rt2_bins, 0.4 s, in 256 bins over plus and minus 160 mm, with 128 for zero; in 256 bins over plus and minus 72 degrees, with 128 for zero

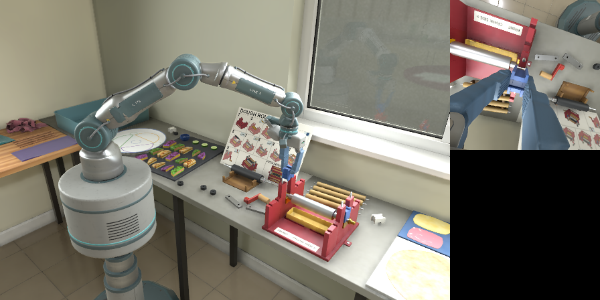R -381 -572 207, 1 0 -100, 96 29 1, 27. Base. Camera -1242 237 838, 76 -48 -43, -53 -85 0

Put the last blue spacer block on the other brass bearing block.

0 128 128 119 128 128 128 207 128 128 128
